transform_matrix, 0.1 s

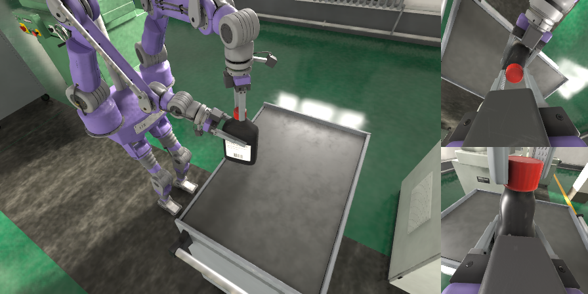R 590 -56 983, 92 17 -35, 18 -98 0, 57. L 572 -60 1085, 0 0 -100, -68 74 0, 39. Camera 835 -537 1542, -39 54 -75, 85 52 -7
right matrix: 0.341 0.185 0.922 0.590 0.061 -0.983 0.174 -0.056 0.938 -0.003 -0.347 0.983; gripper: 0.057
left matrix: -0.736 -0.677 -0.002 0.572 -0.677 0.736 -0.002 -0.060 0.003 -0.001 -1.000 1.085; gripper: 0.039

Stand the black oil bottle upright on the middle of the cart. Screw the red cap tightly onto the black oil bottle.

right matrix: 0.339 0.190 0.922 0.589 0.060 -0.982 0.180 -0.056 0.939 -0.005 -0.344 0.985; gripper: 0.047
left matrix: -0.870 -0.494 -0.002 0.571 -0.494 0.870 -0.002 -0.059 0.003 -0.001 -1.000 1.083; gripper: 0.029
